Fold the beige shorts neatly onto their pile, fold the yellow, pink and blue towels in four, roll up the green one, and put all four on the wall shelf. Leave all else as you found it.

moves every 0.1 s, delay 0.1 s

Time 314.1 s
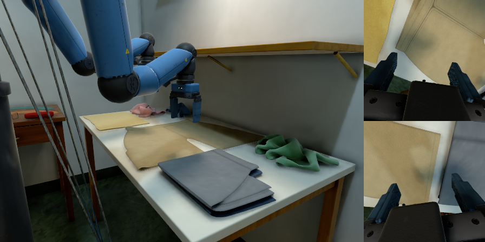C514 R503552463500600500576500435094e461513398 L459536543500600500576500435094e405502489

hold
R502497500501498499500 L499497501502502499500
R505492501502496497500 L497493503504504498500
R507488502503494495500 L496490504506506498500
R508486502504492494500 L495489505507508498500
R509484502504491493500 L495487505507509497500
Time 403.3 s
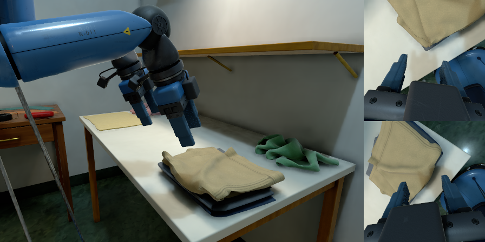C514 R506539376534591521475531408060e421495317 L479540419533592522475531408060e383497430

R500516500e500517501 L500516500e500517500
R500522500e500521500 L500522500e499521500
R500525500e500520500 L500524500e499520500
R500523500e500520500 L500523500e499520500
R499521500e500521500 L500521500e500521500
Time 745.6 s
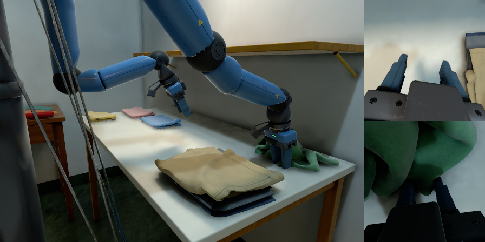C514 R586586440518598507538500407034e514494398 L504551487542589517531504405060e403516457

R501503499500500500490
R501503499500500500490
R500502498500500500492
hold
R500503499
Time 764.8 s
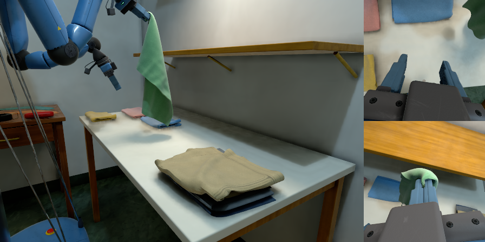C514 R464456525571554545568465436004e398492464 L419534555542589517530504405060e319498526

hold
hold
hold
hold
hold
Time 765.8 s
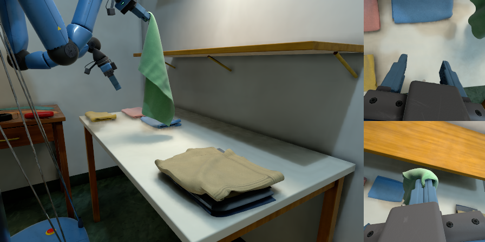C514 R464456525571554545568465436004e398492464 L419534555542589517530504405060e319498526

hold
hold
hold
hold
hold
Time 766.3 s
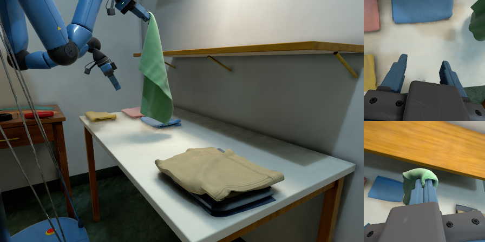C514 R464456525571554545568465436004e398492464 L419534555542589517530504405060e319498526

hold
hold
hold
hold
hold
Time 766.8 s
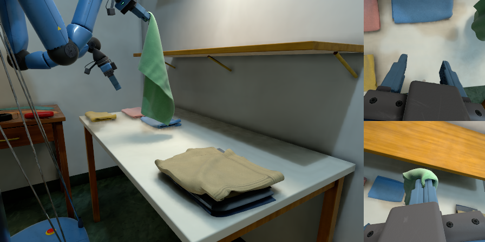C514 R464456525571554545568465436004e398492464 L419534555542589517530504405060e319498526

hold
hold
hold
hold
hold
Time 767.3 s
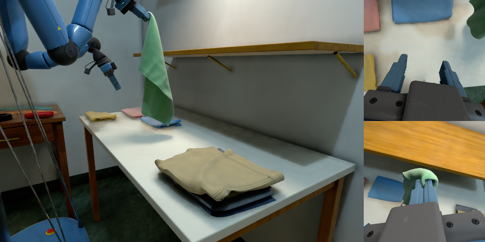C514 R464456525571554545568465436004e398492464 L419534555542589517530504405060e319498526

hold
hold
hold
hold
hold
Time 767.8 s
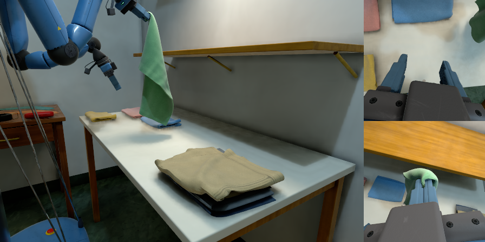C514 R464456525571554545568465436004e398492464 L419534555542589517530504405060e319498526

hold
hold
hold
hold
hold
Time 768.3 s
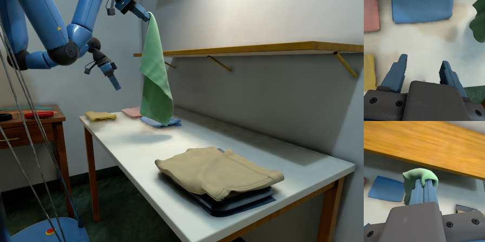C514 R464456525571554545568465436004e398492464 L419534555542589517530504405060e319498526

hold
hold
hold
hold
hold
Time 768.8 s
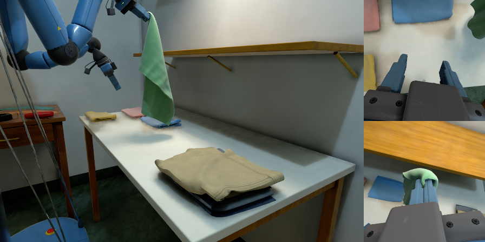C514 R464456525571554545568465436004e398492464 L419534555542589517530504405060e319498526

hold
hold
hold
hold
hold
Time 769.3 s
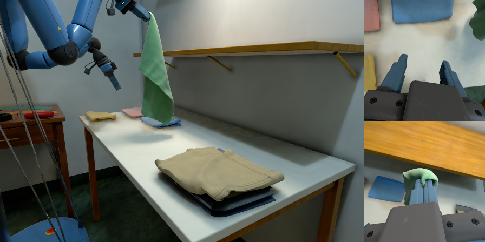C514 R464456525571554545568465436004e398492464 L419534555542589517530504405060e319498526

hold
R500501499 L502496497500502498500
R500503499 L504493494500505496500
R500505500 L506491492500506495500
R499506500 L507489491500506494500
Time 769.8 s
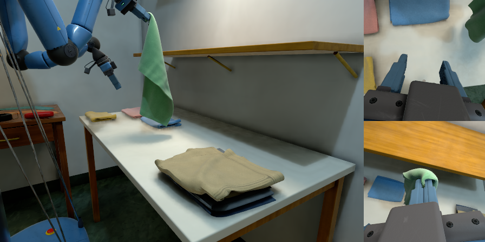C514 R464456525571554545568465436004e398492463 L420532554545588515527503404060e318498526

R499506500 L507488490499508493500
R500506500 L508488489499509492503
R500506500 L508487489499508492500
R500507500 L509486488500509492500
R500507500 L509485487500510491500
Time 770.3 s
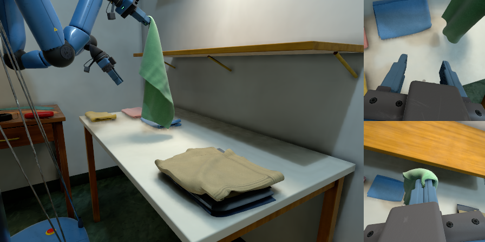C514 R464460525571554545568465436004e396493460 L424526548558581507513499401060e315498526

R499508499 L509485487499510491500
R499508499 L509485487499510491500
R500507500 L509485487499510491500
R500507500 L508485487499509491500
R500508500 L508486487499509491500
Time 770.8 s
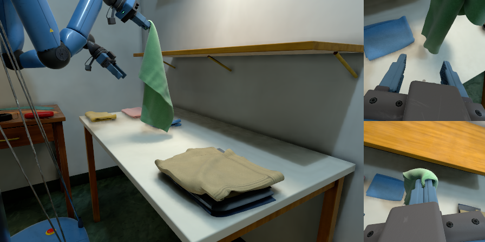C514 R464464525571554545568465436004e393495457 L430518541571570494494497400063e313498525

R500507500 L508486488500509491500
R499506500 L507487489500509492503
R499506500 L506488489499508493500
R500506500 L506489490499507494500
R500505500 L506490492500506494500
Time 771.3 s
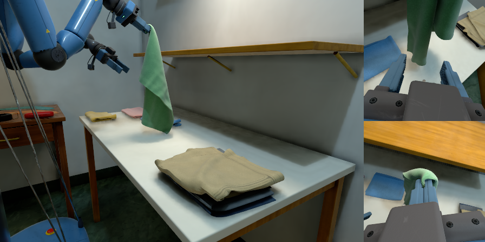C514 R464468525571554545568465436004e391496454 L433511535578560482478499402063e313498525

R500503500 L504492493500505495500
L502495496
L501498498500501499500
hold
L499500500
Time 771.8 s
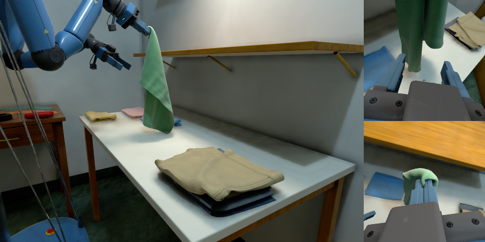C514 R464470525571554545568465436004e390496453 L436507532581553475470500405066e314498525

R500500499
hold
hold
hold
hold
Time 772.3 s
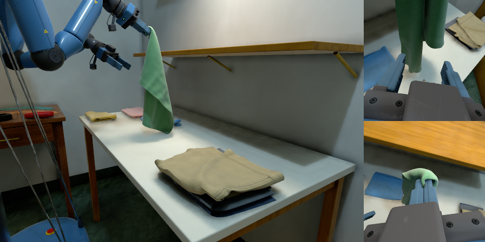C514 R464470525571554545568465436004e390496453 L435507532581553475470500405066e314498525

hold
hold
hold
hold
hold
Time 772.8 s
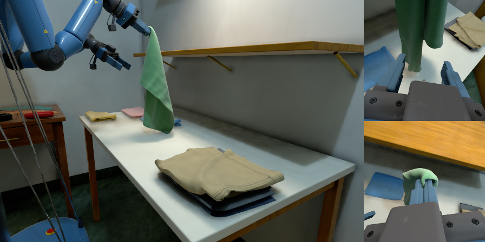C514 R464470525571554545568465436004e390496453 L435507532581553475470500405066e314498525

hold
hold
hold
hold
hold
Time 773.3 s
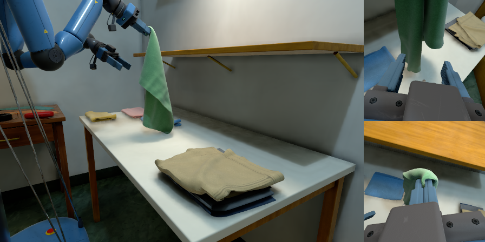C514 R464470525571554545568465436004e390496453 L435507532581553475470500405066e314498525

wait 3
L502501500499503500500
L504502500499507499500
L505502501499509498500
L506503501499510498497
L506504500499511499500
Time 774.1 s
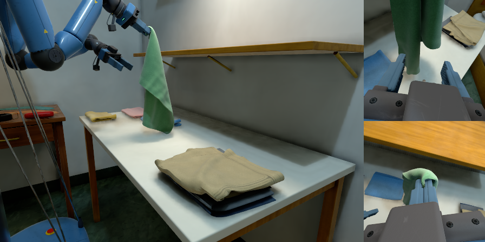C514 R464470525571554545568465436004e390496453 L437508532579551466460500408066e317498526

L506504501499512499500
L507503501498513498500
L507504501498513498500
L506504501499513498500
L506503501499512498497
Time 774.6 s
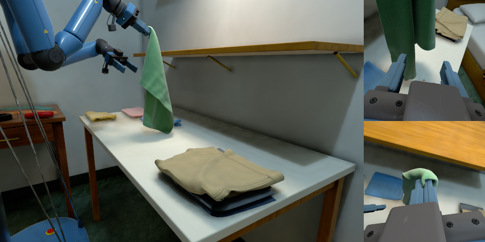C514 R464470525571554545568465436004e390496453 L441511532570547446440499420063e328498530

L505503501499511498500
L505503501499510499500
L504502501499509499500
L503502501499508499500
hold
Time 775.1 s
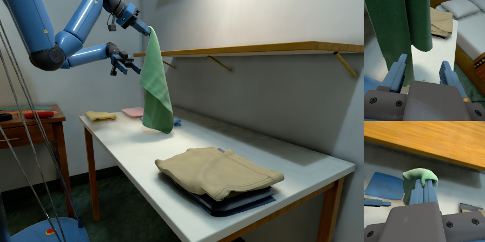C514 R464470525571554545568465436004e390496453 L444512533559544433425500434060e337496535

hold
R499499500 L500500499500500500500
hold
L500499500
hold
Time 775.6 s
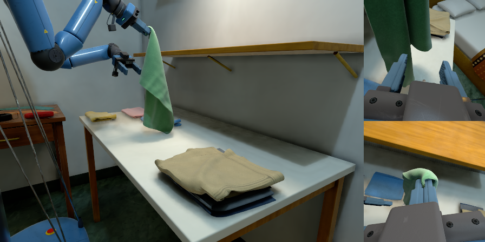C514 R464470525571554545568465436004e390496453 L444513533558544431424500436060e340496537

hold
hold
hold
hold
hold
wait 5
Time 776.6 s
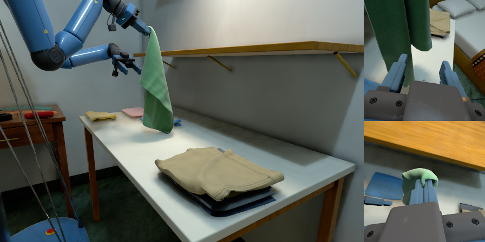C514 R464470525571554545568465436004e390496453 L444512533558544431424500435060e340496537

hold
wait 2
L505502492500500500497
L510504484500500500494
L513506479
L515507478500500500492
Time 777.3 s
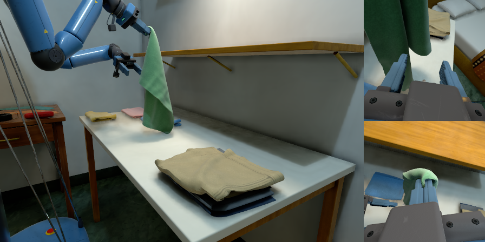C514 R464470525571554545568465436004e390496453 L447514529558544431424500435058e340496536

L514507479
L513507481
L511506484
L510506487
L508506489
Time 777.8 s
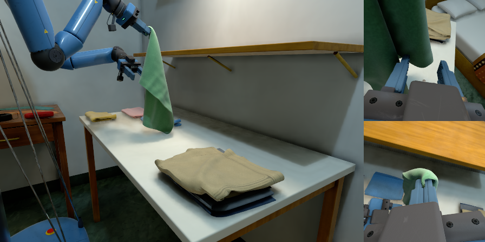C514 R464470525571554545568465436004e390496453 L454518518558544431424499436052e344495534

L507505492
L505504495
L504503497
hold
hold
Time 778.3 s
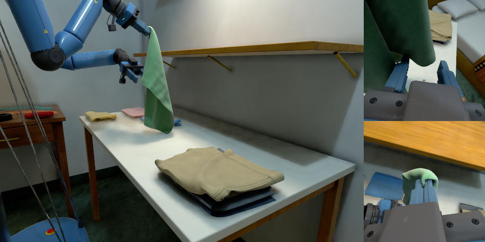C514 R464470525571554545568465436004e390496453 L457520515558544431424500436052e346495534

hold
hold
hold
L499500499501500500482
L498500498501500500465
